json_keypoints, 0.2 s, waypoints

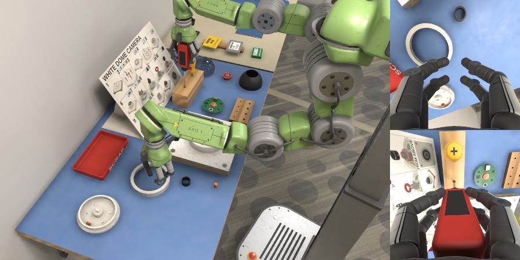R 671 -52 212, -3 1 -100, -97 -22 3, 31, tips 19 -22 145, 18 25 146, -18 27 147, -18 -24 146. L 441 406 130, 0 0 -100, -96 28 0, 19, tips 18 18 146, 18 -18 146, -18 -18 146, -18 18 146. Base. Camera -27 900 1042, 38 -57 -72, -82 -57 2
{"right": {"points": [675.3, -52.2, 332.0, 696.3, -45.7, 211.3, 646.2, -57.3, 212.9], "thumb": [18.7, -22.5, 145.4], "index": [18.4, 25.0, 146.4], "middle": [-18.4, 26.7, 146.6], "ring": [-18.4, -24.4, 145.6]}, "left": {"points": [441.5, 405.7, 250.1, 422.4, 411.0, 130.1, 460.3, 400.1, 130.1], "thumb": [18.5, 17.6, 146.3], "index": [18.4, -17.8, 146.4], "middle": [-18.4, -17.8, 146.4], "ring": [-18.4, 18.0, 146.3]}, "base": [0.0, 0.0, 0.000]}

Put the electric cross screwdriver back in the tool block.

{"right": {"points": [676.0, -53.1, 322.9, 689.7, -47.8, 202.5, 654.2, -55.9, 203.6], "thumb": [18.0, 6.2, 132.1], "index": [19.4, -16.9, 123.9], "middle": [-18.4, -17.0, 123.9], "ring": [-17.4, 17.1, 123.6]}, "left": {"points": [441.4, 405.7, 250.1, 422.3, 411.0, 130.1, 460.4, 400.1, 130.1], "thumb": [18.5, 17.7, 146.2], "index": [18.4, -18.6, 146.6], "middle": [-18.4, -17.4, 146.4], "ring": [-18.4, 18.6, 146.3]}, "base": [-0.2, -0.1, 0.000]}
